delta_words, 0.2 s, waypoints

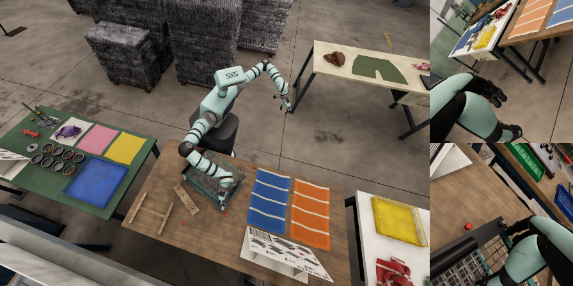R 80 1163 308, 7 98 21, -35 22 -91, 52, tips 13 -2 105, 13 89 103, 5 37 62. L 600 1073 998, 0 100 0, -69 0 73, 40, tips 13 -13 105, 18 -66 105, 4 -65 105. Base. Camera 2125, 2 85 53, 100 -2 0

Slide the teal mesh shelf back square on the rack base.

R right 20 away 14 ccw 3 close 17t500500500i502473503m500500500 L away 1 tipaway 0 open 1t500501500i500500500m500500500 B500500500
